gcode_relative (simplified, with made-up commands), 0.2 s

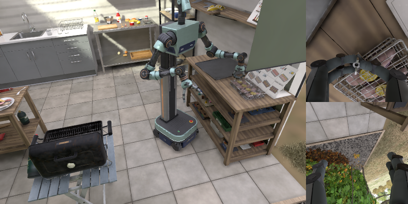R 428 -298 961, 57 0 -82, 46 83 32, 126, tips 0 -75 146, 12 74 147, -12 74 147. L 472 417 845, 0 0 -100, 97 26 0, 5, tips 0 13 129, 12 -8 130, -12 -10 130. Base. Camera 1194 -1398 1870, -61 54 -58, 69 72 -6

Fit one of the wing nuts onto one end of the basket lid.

T1 G91 G1 X0.3 Y-0.1 Z-0.2
T2 G91 G1 X-0.2 Y0.5 Z0.0 A0.0 B0.1 C2.3 S3.1
T2 M100 (thumb) 0.0 4.9 1.9
T2 M100 (index) 0.0 -3.4 1.2
T2 M100 (middle) 0.0 -5.7 3.1
